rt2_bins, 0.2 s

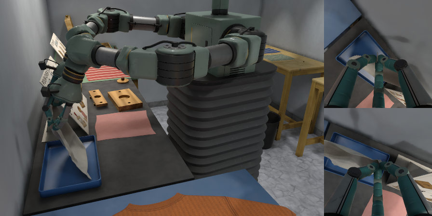R 665 -28 221, 46 4 -88, -19 -97 -14, 0, tips 0 -7 148, 9 6 148, -5 2 146. L 680 142 220, 46 -4 -89, 85 -25 46, 0, tips 0 6 148, 8 -8 148, -7 -1 147. Base. Camera 653 943 607, -34 -84 -42, -92 38 -1

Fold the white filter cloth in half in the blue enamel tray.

0 143 127 119 129 120 128 248 128 128 128 128 128 128 128 128 128 143 127 119 127 119 128 246 128 128 128 128 128 128 128 128 128 128 128 128
